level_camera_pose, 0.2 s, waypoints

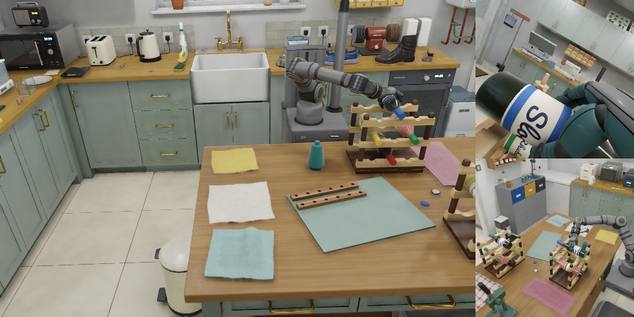R 605 640 1490, 37 87 34, 92 -39 -1, 48, tips 12 9 105, 20 71 105, 5 70 105. Base. Camera 908, -2 51 86, 100 4 0
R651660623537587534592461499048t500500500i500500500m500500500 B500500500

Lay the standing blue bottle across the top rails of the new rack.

R651662623537586536592461499033t504536490i498481497m500482495
